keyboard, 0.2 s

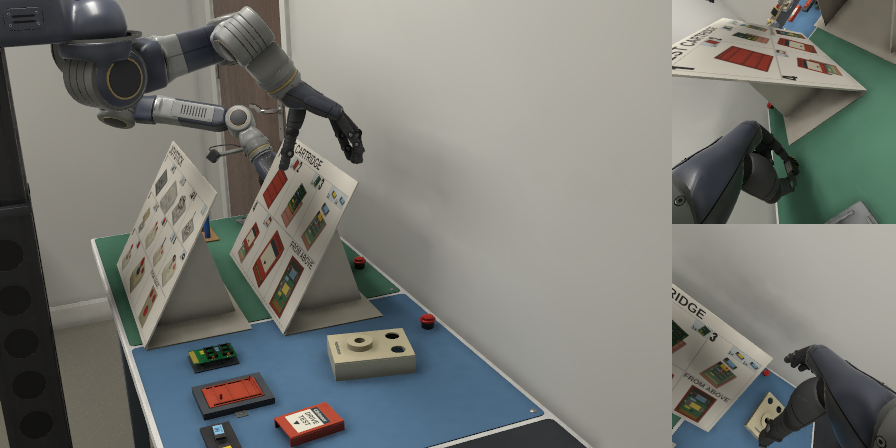R -42 344 1289, 0 100 0, 93 0 37, 96, tips 15 -12 123, 21 106 124, 4 106 125, -13 107 122, -28 104 102. L -143 603 1793, 25 96 9, -51 5 86, 13, tips 13 -26 124, 15 -64 125, 7 -44 66, -10 -42 59, -21 -40 54. Base. Camera 666, -1 34 94, 100 4 0

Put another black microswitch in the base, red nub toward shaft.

L> a36 w34 q1 x13 thumb 0 -1 -1 middle 0 -1 -2 little -1 -1 -1
